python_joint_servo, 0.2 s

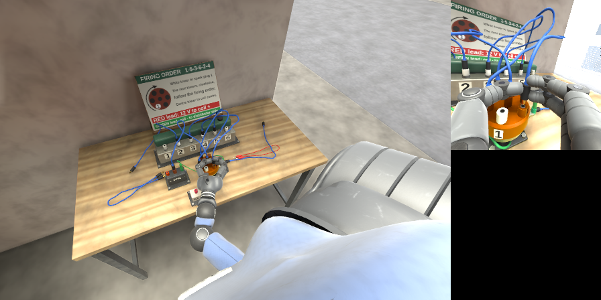R joints -18 1 -16 113 57 1 78, 602 -366 145, 74 -68 0, -67 -73 9, 5, tips 0 -16 158, 15 10 159, -15 15 160. Torso joints 938. Base. Head -38 50. Camera 113 -52 899, 51 -40 -77, -62 -78 0
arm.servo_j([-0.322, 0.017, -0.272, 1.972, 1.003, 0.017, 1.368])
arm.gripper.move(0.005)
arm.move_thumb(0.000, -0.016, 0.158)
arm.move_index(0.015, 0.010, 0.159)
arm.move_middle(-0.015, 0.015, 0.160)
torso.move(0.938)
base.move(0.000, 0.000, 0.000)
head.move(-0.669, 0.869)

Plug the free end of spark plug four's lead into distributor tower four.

arm.servo_j([-0.321, 0.015, -0.270, 1.959, 1.001, 0.023, 1.377])
arm.gripper.move(0.000)
arm.move_thumb(0.000, 0.001, 0.148)
arm.move_index(0.015, -0.002, 0.152)
arm.move_middle(-0.015, 0.000, 0.152)
